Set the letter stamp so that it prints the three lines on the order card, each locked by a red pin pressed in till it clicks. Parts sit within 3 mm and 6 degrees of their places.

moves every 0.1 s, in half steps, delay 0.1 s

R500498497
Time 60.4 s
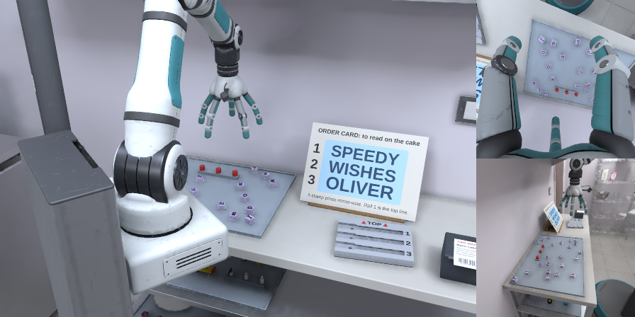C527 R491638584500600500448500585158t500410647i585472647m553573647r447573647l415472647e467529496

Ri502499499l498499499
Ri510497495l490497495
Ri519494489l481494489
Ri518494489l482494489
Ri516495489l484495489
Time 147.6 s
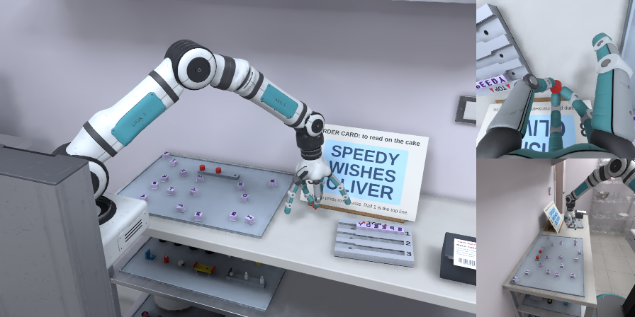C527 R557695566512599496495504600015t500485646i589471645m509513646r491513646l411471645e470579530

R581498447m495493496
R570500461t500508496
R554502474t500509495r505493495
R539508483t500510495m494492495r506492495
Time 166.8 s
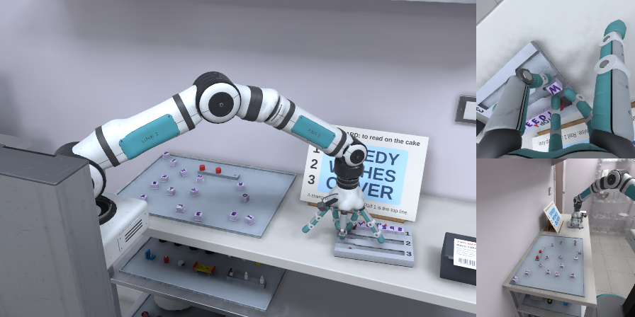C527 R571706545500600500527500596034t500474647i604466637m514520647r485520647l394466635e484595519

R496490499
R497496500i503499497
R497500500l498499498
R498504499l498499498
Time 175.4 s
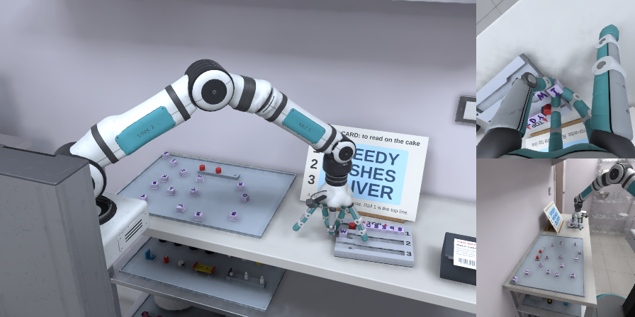C527 R563704546499600500526500597018t500483646i598468641m510514646r491514646l408470644e481588520

hold
hold
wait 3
R496498499m497490495r503489495
hold
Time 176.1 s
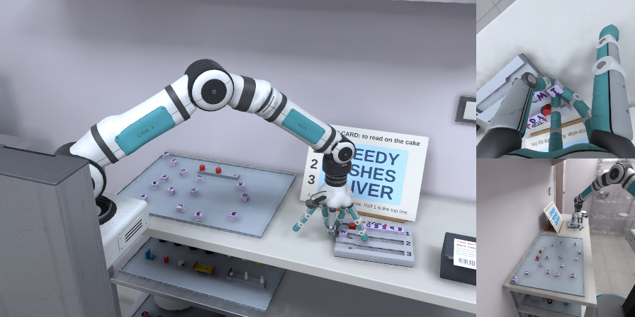C527 R563704546500600500526500597018t500483646i598468641m510514645r491514646l408470644e480588520

hold
hold
R507496498498502496500
R518496497498506490500
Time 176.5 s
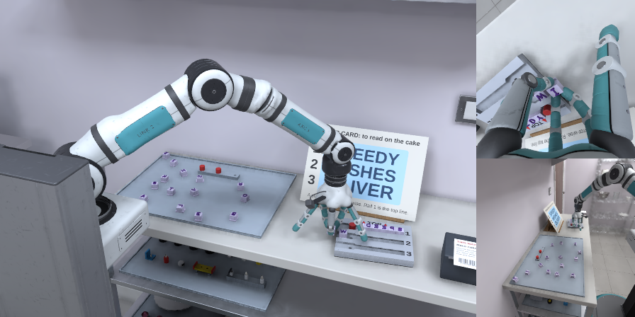C527 R563704546500600500526500597018t500483646i598468641m510514645r490514646l408470644e480587520

R525498495
R526498490
R529498490
R526498490t500510495m498492497r502492496
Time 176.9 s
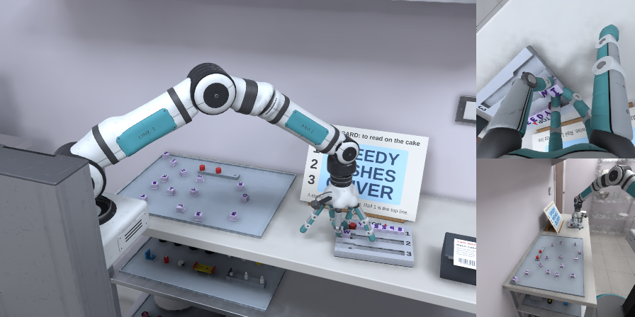C527 R569704545504600499528500596018t500483646i598468641m510514645r490514646l408470644e482590520

R511502493500500503500t500503499i501500500m499497499r501497499
R496504499501500506500t500499500m500501500r500501500
R491504498502500504500
R495500496502500504500t500500499m501501499r499501499
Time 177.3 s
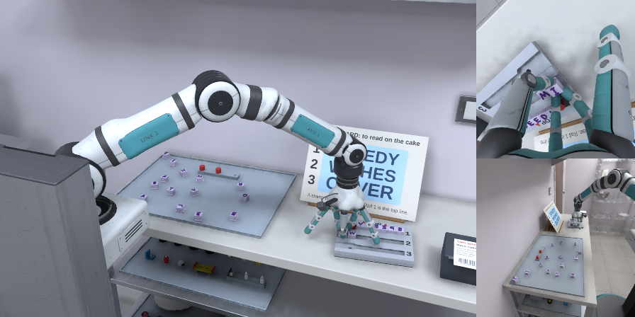C527 R571705544501600499528500596021t500481647i598468641m510515646r490515646l408470644e484594519

Rt500500499i499500501m501501500r499501500
R498498499500500500500t500497500i500500501m503502500r497502500
R496498499t500496500m503503500r497503500
Rt500497500m502502500r498502500
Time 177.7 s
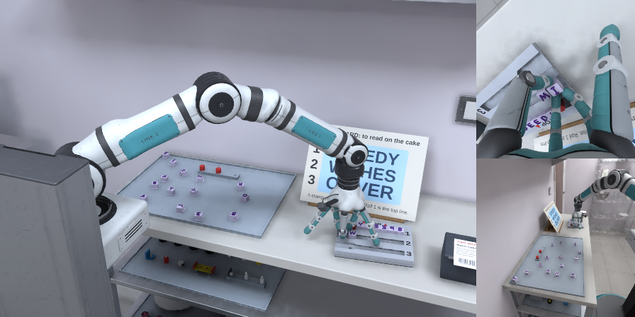C527 R571706544500600500528500596025t500479646i599468641m512516646r488517646l408470644e485595519

Ri505498497r499502500l493498496
Ri506498496m500501501l488496492
R498496499t500499501i510497492m501501501r499501501l488496492
R497488500i511497491l489497492
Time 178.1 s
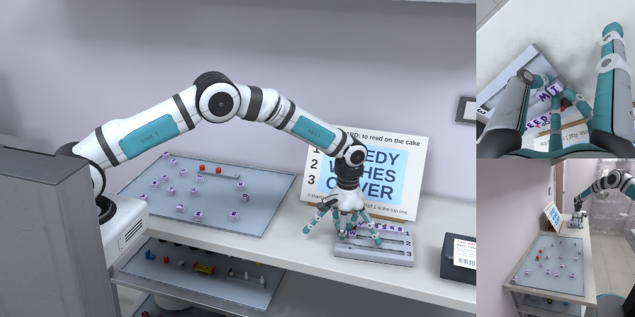C527 R571705544500600500528500596030t500477646i602467638m513518646r487519646l400467639e484595519

R493478502i508498494l490497492
R477468515i505498495m500501500
R459466531i502499498l495499496
R430476554i503499497
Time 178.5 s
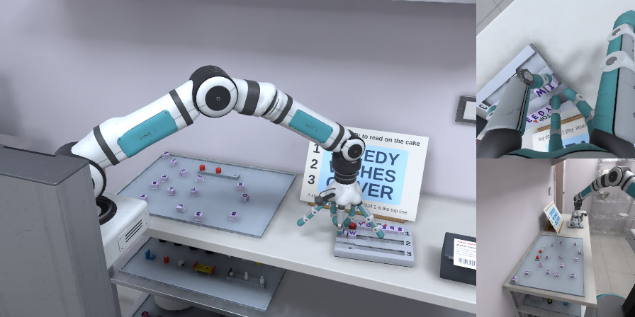C527 R568701546500600500528500596031t500476647i610464632m514519646r486519647l389464631e483591519

R407488574l499500499
R394496584
R391498587l499499499
R391498587
